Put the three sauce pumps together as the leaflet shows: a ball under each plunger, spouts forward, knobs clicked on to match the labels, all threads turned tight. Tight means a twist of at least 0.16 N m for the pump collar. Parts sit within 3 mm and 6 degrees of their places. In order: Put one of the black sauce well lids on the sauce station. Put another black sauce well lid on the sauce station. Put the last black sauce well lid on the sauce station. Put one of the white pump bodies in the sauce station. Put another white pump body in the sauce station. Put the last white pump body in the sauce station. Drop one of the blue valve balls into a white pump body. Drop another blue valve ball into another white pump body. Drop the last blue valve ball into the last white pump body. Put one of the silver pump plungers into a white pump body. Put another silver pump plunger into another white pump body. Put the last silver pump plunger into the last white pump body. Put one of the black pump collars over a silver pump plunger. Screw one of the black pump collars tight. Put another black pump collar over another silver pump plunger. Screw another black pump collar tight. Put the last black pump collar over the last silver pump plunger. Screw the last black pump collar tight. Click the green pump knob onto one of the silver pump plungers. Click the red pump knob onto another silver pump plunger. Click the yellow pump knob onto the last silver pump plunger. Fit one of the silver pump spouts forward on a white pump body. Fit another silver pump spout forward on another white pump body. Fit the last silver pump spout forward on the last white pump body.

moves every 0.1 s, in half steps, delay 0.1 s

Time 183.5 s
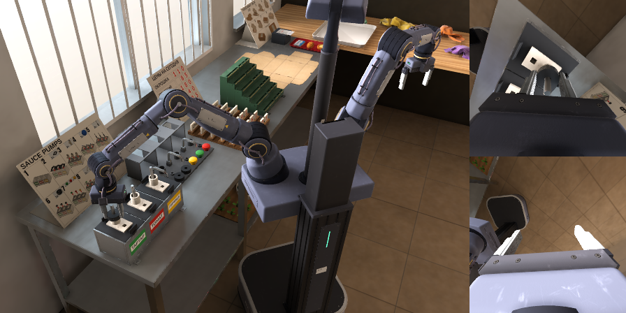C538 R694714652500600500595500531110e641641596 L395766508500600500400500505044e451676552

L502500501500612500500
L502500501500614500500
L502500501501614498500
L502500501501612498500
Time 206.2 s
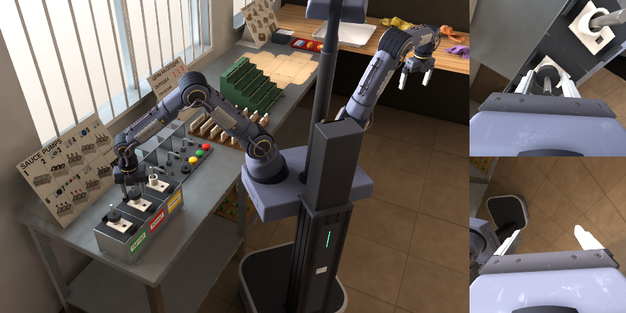C538 R694714652500600500595500531110e641641596 L408765534500600500597500523055e469658544

L500500500500386500500
L500500500500384500500
L501500498498386499500
L501498498500384500500
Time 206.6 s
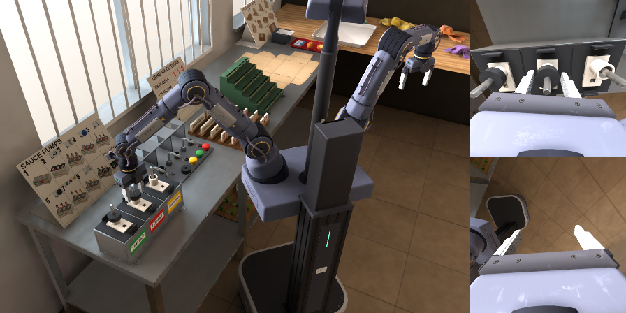C538 R694714652500600500595500531110e641641596 L408765534500600500550500586055e469658548

L500498500500384500500
L502498501500386500500e497500509
L502500501500384500500
L503500499500386500500
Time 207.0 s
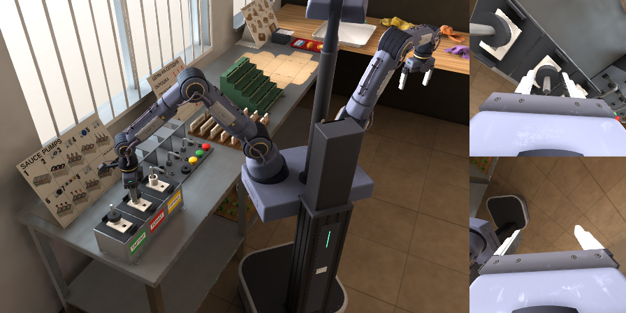C538 R694714652500600500595500531110e641641596 L408765534500600500471500596055e468658551

L500500500500388500500
L500498500500386500500
L500498500500386500500
L503500499500386500500
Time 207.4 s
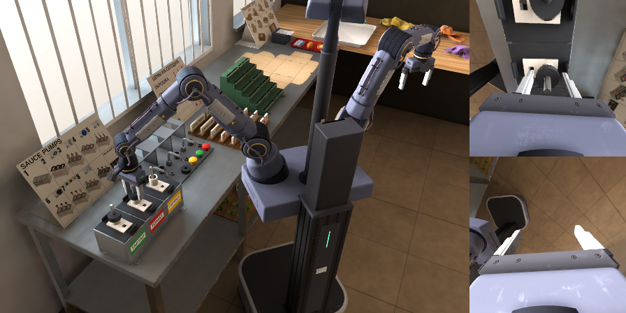C538 R694714652500600500595500531110e641641596 L408765534500600500406500535055e466658555

L503500499500388500500
L503500499500386500500
L500498500500386500500e496502511
L500498500500384500500
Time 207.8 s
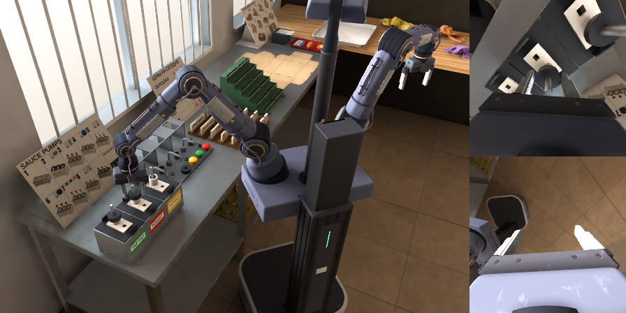C538 R694714652500600500595500531110e641641596 L409765534501600500406501467055e465659558

L501498498500384500500
L500500500500388500500
L500500500500386500500
L502500501500392500500
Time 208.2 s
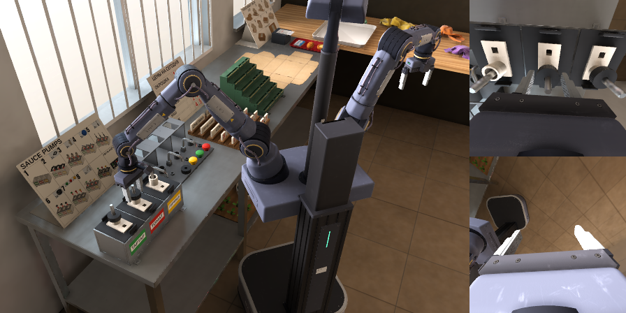C538 R694714652500600500595500531110e641641596 L408765534501600501460501408055e464659561

L503498499500432500500
L503500499500472500500
hold
L500500500500500500477
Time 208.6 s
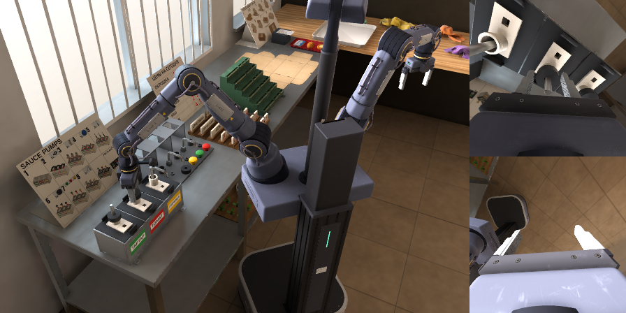C538 R694714652500600500595500531110e641641596 L409765534500600501500501400055e464660564

hold
hold
hold
hold
hold
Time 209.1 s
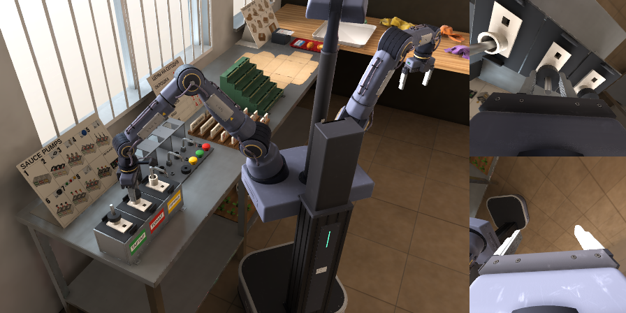C538 R694714652500600500595500531110e641641596 L408765534500600501500501400044e463660564

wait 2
L500498500500546500500
L500500500500590500500
L501500498500612500500
L503500499499612502500
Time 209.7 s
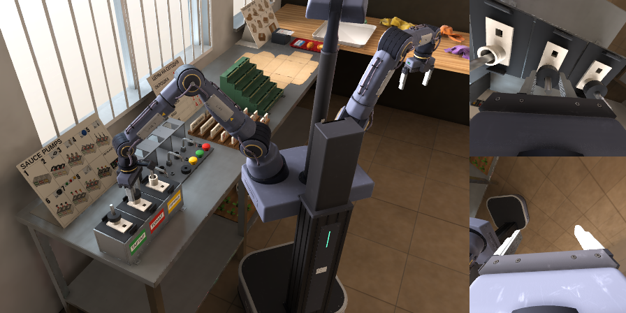C538 R694714652500600500595500531110e641641596 L408765534501600501470501405044e464660563

L503500499500614500500e511494474
L501500498500614500500
L500500500502614501500
L500500500502616501500
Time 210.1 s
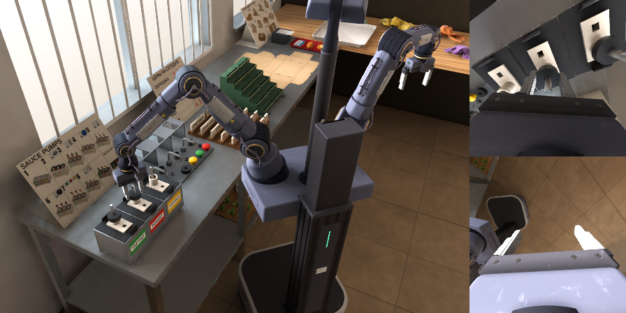C538 R694714652500600500595500531110e641642596 L409765534501600500410501455044e465659558

L500500500500614500500
L500500500502614501500
L500500500502616501500
L500500500500614500500
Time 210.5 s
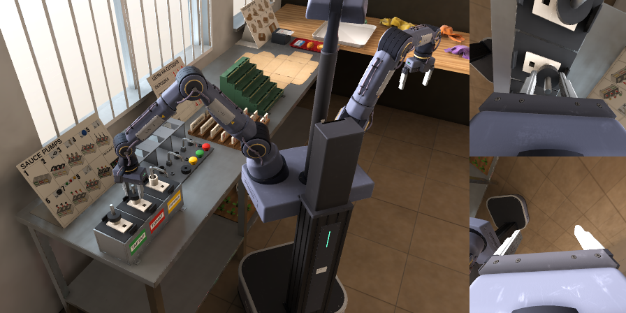C538 R694714652500600500595500531110e641642596 L408765534501600500406501535044e466659555

L502500501500614500500
L502500501502616501500
L501500498502614501500
L500500500500616500500
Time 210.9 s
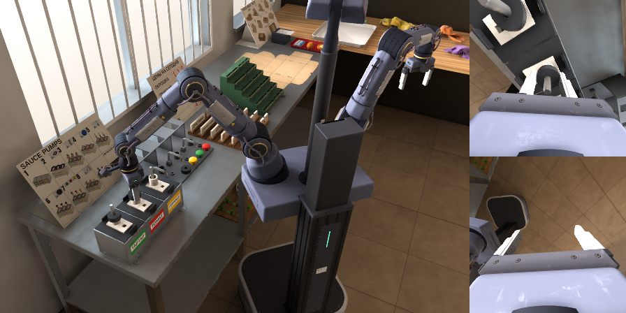C538 R694714652500600500595500531110e641642596 L408765534500600500460501592044e467658552

L502500501500616500500
L502500501500616500500e506500477
L500500500500614500500
L500500500501616498500
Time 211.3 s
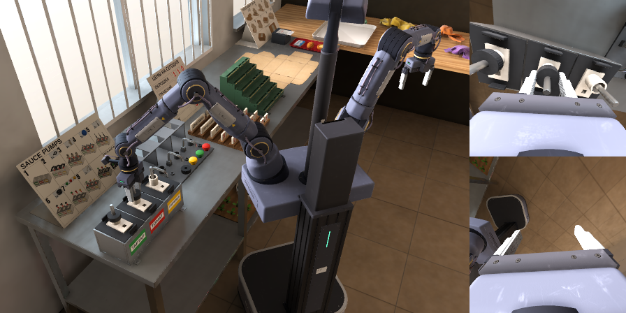C538 R694714652500600500595500531110e641642596 L408765534500600499540501592044e468658548

L500500500501614498500
L502500501500614500500
L503500499502614501500
L503500499500616500500
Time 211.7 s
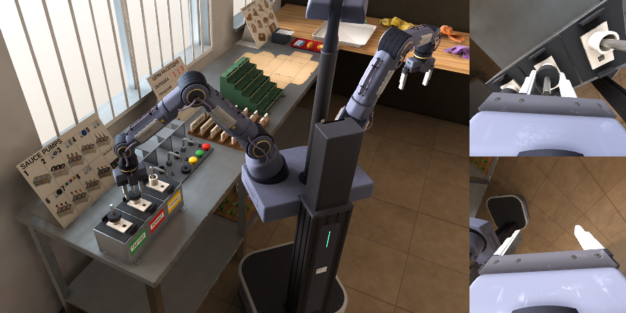C538 R694714652500600500595500531110e641642596 L408765534500600500594500534044e469658545

L500500500500614500500
L500500500500614500500
L500500500500614500500
L500500500500606500511
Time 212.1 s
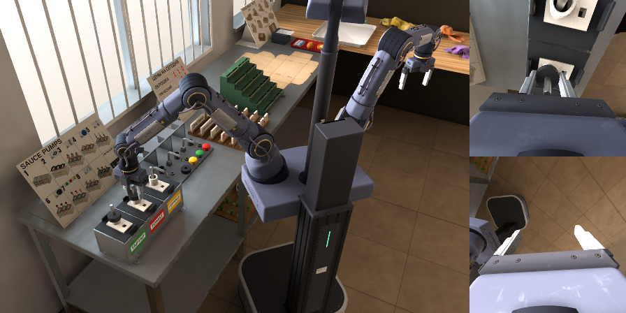C538 R694714652500600500595500531110e641642596 L408765534500600500589500454044e470659541

L500500500500570500500
L500500500500528500500
hold
hold
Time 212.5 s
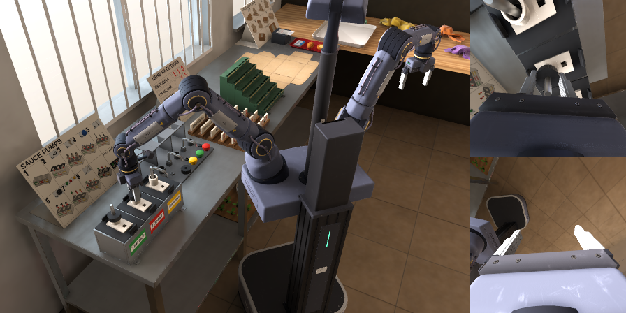C538 R694714652500600500595500531110e641642596 L408765534500600500555500417050e470659539

hold
hold
hold
L503498499500454500500e502498501
L503498499500410500500
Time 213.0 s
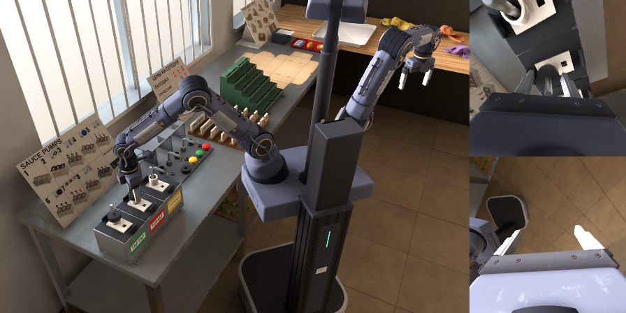C538 R694714652500600500595500531110e641642596 L408765534500600500556500417055e470659539

L501498498500384500500
L499498502500384500500
L500498500500386500500
L502500501500384500500
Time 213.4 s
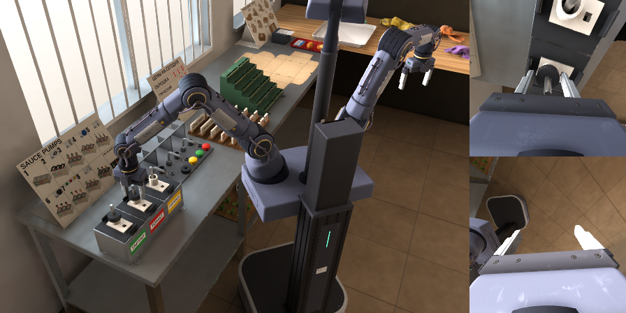C538 R694714652500600500595500531110e641641596 L408765534500600500600500493055e469659543

L502500501500386500500
L500500500500388500500
L501498498498388499500
L500498500500386500500
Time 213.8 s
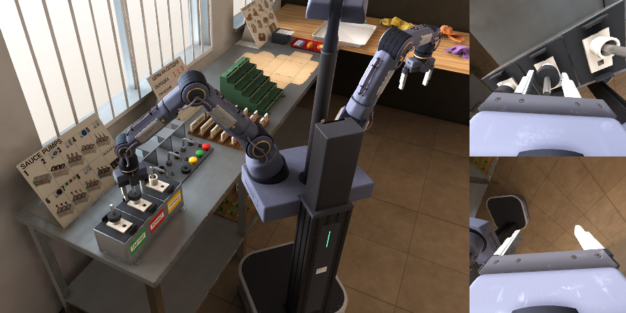C538 R694714652500600500595500531110e641641596 L408765534500600500574500567055e468658547

L500498500500386500500
L502500501500386500500e497502509
L502500501500386500500
L503500499500386500500
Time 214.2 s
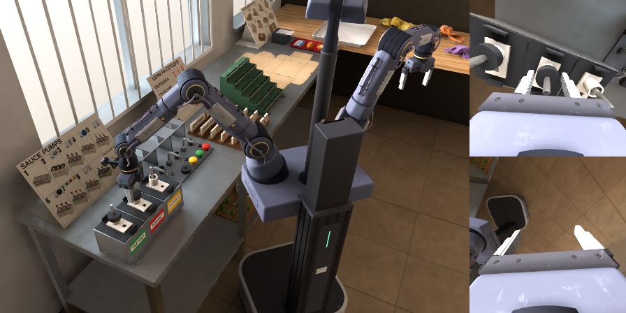C538 R694714652500600500595500531110e641642596 L408765534500600500512500599055e468658549

L501498498500384500500
L500500500500384500500
L500500500500384500500
L502500501500386500500
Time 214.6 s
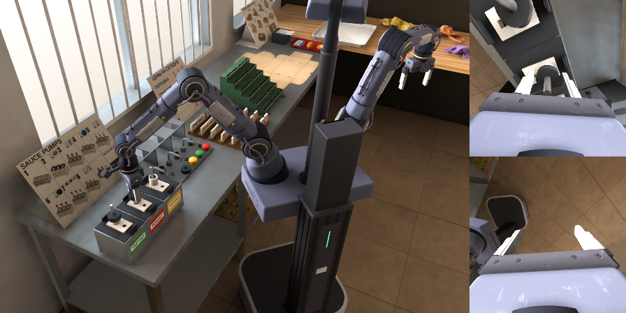C538 R694714652500600500595500531110e641642596 L408765534500600500436500577055e467658552

L502498501500384500500
L502498501500388500500
L501498498500384500500
L501500498500384500500e494502511
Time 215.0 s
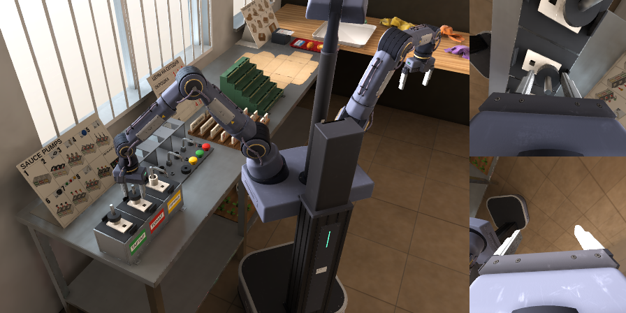C538 R694714652500600500595500531110e641642596 L409765534501600500400501506055e466659556

L500500500500386500500
L501500498500384500500
L500498500500386500500
L500498500500388500500
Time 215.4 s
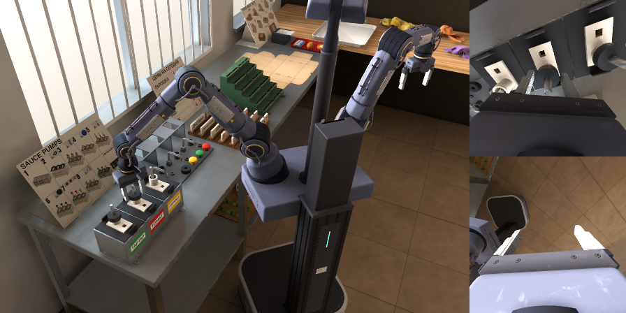C538 R694714652500600500595500531110e641641596 L408765534501600500427501431055e465659559

L502500501500386500500
L502500501500392500500
L503498499500430500500
L501498498
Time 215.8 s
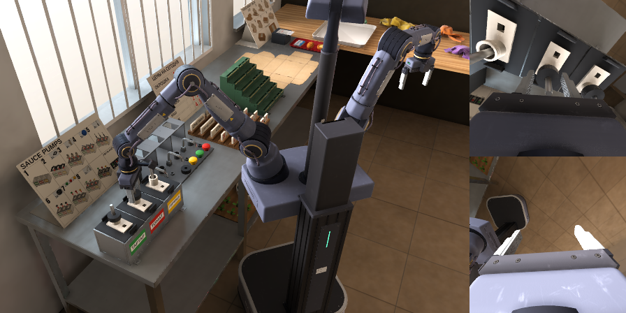C538 R694714652500600500595500531110e641641596 L408765534500600501495501400055e463660564

hold
L500500500498500499477
hold
hold
